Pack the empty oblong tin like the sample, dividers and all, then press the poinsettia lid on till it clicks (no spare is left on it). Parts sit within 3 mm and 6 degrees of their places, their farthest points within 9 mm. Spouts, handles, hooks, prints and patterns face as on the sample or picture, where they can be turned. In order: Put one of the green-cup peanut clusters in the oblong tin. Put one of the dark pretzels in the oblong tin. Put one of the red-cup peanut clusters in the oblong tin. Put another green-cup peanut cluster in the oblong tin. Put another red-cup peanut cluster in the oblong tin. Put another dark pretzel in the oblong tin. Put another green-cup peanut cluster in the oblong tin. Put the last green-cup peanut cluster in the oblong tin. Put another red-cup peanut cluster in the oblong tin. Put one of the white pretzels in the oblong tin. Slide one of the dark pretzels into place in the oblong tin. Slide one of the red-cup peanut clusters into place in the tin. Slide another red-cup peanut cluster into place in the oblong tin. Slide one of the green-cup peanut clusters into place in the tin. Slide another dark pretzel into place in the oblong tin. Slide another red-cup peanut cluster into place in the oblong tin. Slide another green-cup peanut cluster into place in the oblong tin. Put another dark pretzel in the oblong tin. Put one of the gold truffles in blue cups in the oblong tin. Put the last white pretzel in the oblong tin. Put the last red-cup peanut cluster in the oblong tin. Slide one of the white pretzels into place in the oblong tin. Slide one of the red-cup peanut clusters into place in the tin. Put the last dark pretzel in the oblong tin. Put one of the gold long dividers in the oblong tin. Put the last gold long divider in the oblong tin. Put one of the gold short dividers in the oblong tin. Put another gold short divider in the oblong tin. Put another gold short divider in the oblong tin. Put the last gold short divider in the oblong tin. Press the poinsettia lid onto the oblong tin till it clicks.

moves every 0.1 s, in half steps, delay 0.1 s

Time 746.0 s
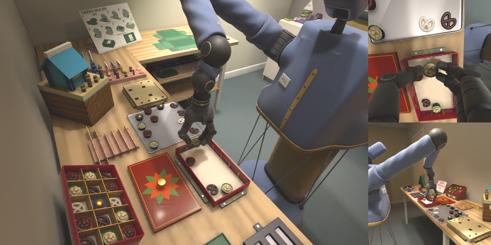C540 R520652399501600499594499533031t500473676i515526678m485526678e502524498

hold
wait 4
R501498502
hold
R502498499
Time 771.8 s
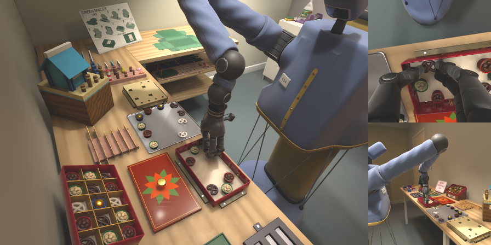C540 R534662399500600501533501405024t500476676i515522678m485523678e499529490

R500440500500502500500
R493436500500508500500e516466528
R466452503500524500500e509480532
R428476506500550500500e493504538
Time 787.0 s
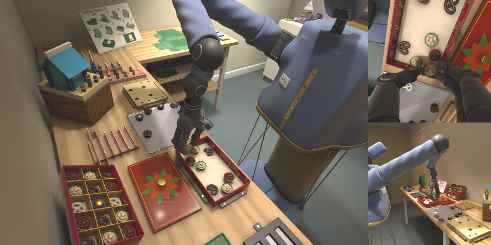C540 R512651392500600501432501427031t500472677i515525678m485525678e499531490

R601502423500486500500e520506406
R592500429499488498500e523504414
R566500451499490498500
R538500471
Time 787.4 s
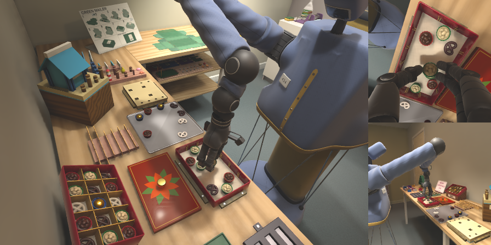C540 R535652374500600501440501420031t500472677i515525678m485525678e504530470

R517500489
R505498497
hold
hold
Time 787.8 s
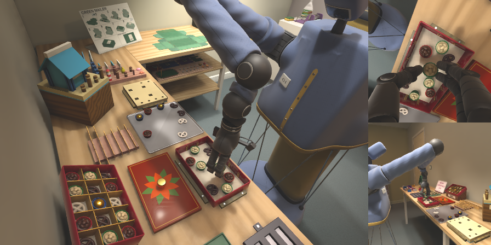C540 R540652370500600501442501418030t500472677i515525678m485525678e505531465

hold
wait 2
R501500502
R499504503
R499518503500498500500
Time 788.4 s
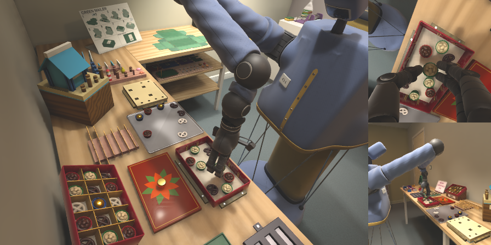C540 R539653370500600501442501418030t500472677i515525678m485525678e505531466

R501532502
R503542501
R502542499
R503532498e493520493
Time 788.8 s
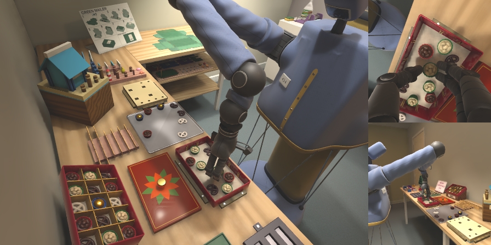C540 R539660371500600501443501418030t500472677i515525678m485525678e503535465

R503518498
hold
R503500501
hold
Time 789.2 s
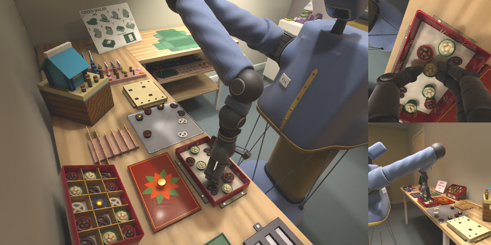C540 R539663370500600501443501418030t500472677i515525678m485525678e502537463

hold
Rt500505498i500496499m500497499
Rt500502500i500499500m500499500
Rt500499500i500501500m500501500
Rt500498500i500502500m500502500
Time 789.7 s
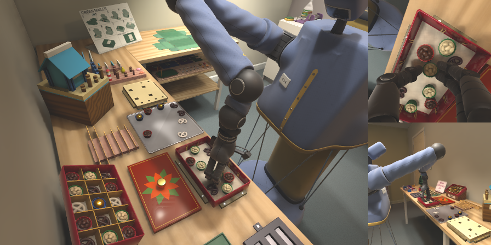C540 R539664371500600501443501418031t500472677i515526678m485525678e502538464

Rt500497500i500503500m500503500
hold
Ri500502500m500503500
hold
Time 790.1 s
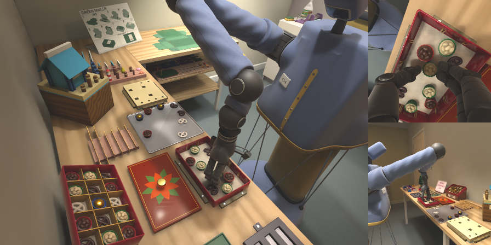C540 R539664371500600501443501418036t500469677i515528678m485528678e502538464

Rm500501500
R502496499
R502492499
R502476499
R503460501
R503442501
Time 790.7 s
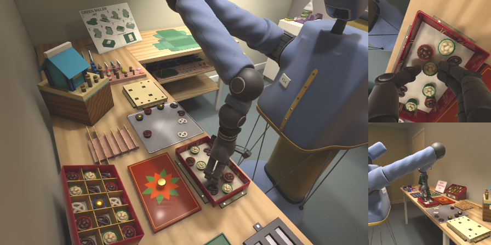C540 R539662370500600501443501418038t500469677i515529678m485530678e502536464

R497436502500498500500e511462521
R475452516500490500500e505468537
R452476536500482500500e493482552
R426494555500472500500e483494570
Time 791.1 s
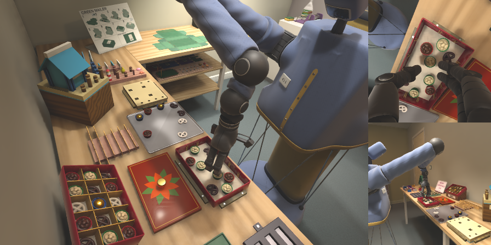C540 R537650372500600500445500416038t500469677i515529678m485530678e504529469

R408498564500466500500e480496584
R401504571500462500500e482498587
R401502571500462500500e488498584
R401500571501462502500e490498580
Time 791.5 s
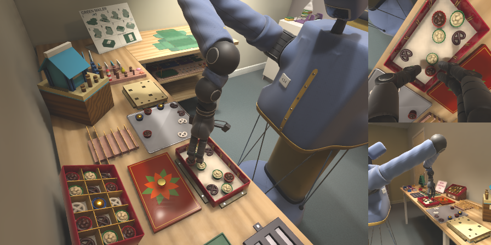C540 R522650383501600500463500407038t500469677i515529678m485530678e501528486

R401500571501462502500e494498575
R401502571501462502500e495498570
R399502572501462502500e497500566
R399502572501462502500e500500562
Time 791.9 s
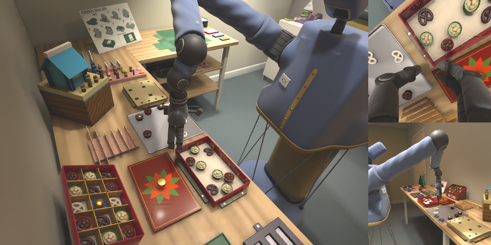C540 R498651400501600500493500400038t500469677i515529678m485530678e500527503

R401500571501462502500e500502555
R406500565501464502500e500502545
R416500559501468502500e500502538
R443500541501478502500e501502523
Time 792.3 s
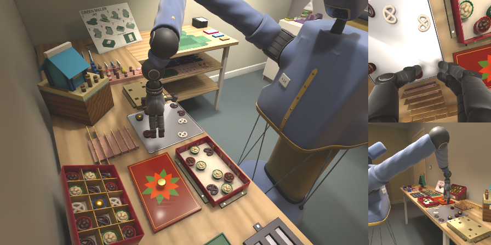C540 R479652414501600500517499401038t500469677i515529678m485530678e500527515

R469498522501488502500
R488498508
R498498501501498502500
hold
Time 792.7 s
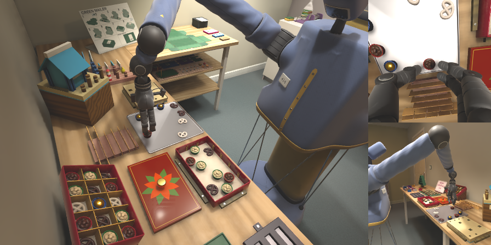C540 R468652422501600500531499405038t500469677i515529678m485530678e500526519

hold
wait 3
R503498498t500499500i500501500m500501500
R502502499
R502518499
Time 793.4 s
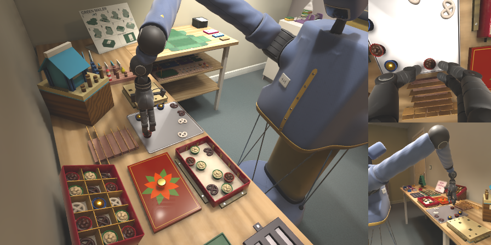C540 R468653422501600500531500405038t500469677i515529678m485530678e500526519

R503532501
R503544501
R502544499
R502532499e490520495
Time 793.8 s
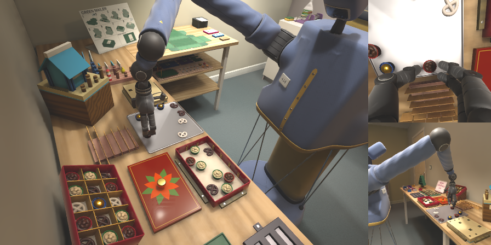C540 R468659422501600500531500405040t500468677i515530678m485530678e498530518

R502516499499500503500
R502502499
hold
hold
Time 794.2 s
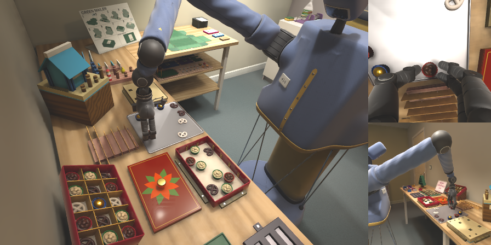C540 R468664422500600500531500405040t500468677i515530678m485530678e497532517

R502498499t500505500i500495500m500495500
Ri500494500
Rt500505500i500494500m500494500
Rt500501500i500499500m500494500
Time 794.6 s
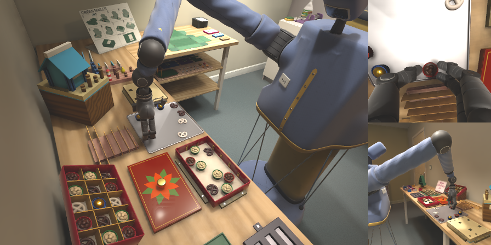C540 R468664422500600500531500405034t500471677i515527679m485527678e497532518

Rt500503499i500498499m500498499
Rt500506498i500495498m500497498
Rm500498499
R502488499m500497499
R502476499
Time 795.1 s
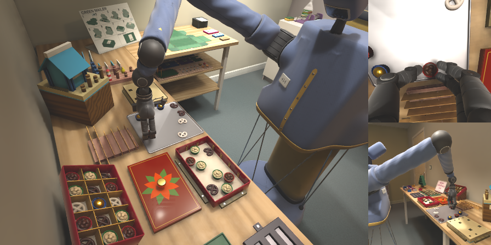C540 R468664422500600500531500405031t500472677i515525678m485526678e497532518

R504450500
R506434498e518468505
R516436492500496500500e518466498
R531454482502488499500t500506498
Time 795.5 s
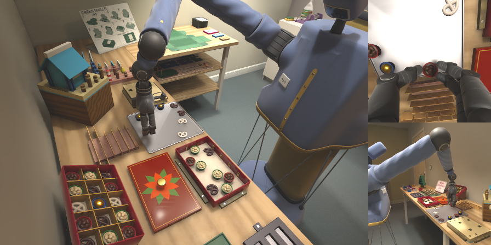C540 R468655422500600500531500405031t500472677i515525678m485526678e499528519

R561478465502474499500
R590496452500464500500m500496499
R609504444500456500500e507486455
R615502443500454500500i500495499e509484447
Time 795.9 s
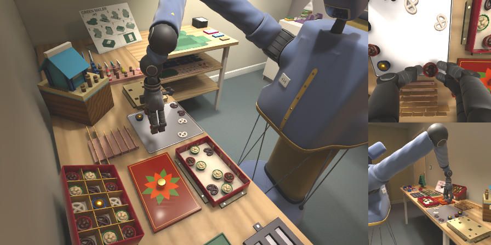C540 R480650415500600500546500411031t500472676i515526678m485526678e502523515

R616502440502454499500t500507498m500495499e508486442
R616504440499454498500e509488440
R614506441499454498500
R614502441499454498500
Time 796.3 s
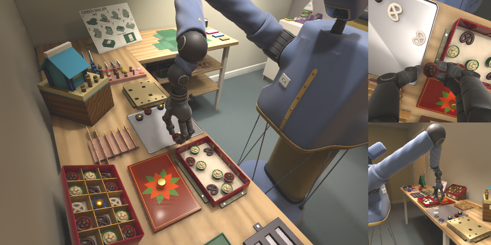C540 R503651403500600500573500431031t500472676i515526678m485526678e505519502

R609504444501456497500
R598502449499460498500e516492433
R570502465499472498500
R541498478499484498500
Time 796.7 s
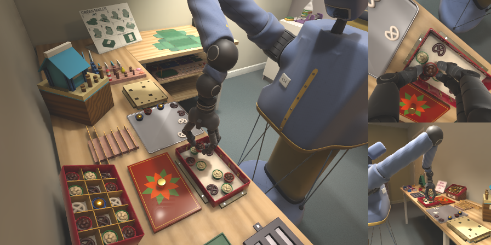C540 R525652392500600500590500457031t500472676i515526678m485525678e508516487

R516500492
hold
R502498499500500500500
hold
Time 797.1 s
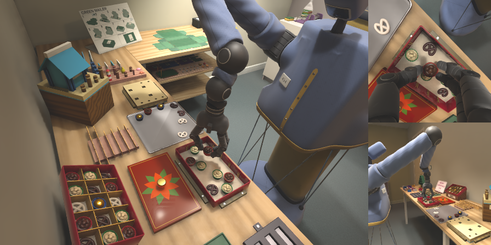C540 R530652389501600500593499464031t500472676i515526678m485525678e509516484

hold
hold
hold
R503500498
R506504498
